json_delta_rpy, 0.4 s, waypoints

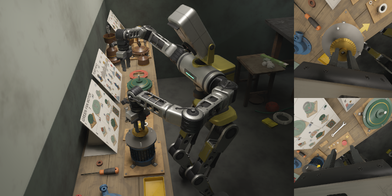R 359 -329 352, 0 0 -100, -75 -66 0, 44. L 458 92 227, 0 1 -100, -97 -24 0, 26. Base. Camera 745 992 1064, -29 -77 -57, -91 40 -8

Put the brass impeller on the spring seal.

{"right": {"position": {"x": -0.1, "y": 0.0, "z": 0.1}}, "left": {"position": {"x": 0.6, "y": 0.1, "z": -9.6}, "grip": 0.00}}
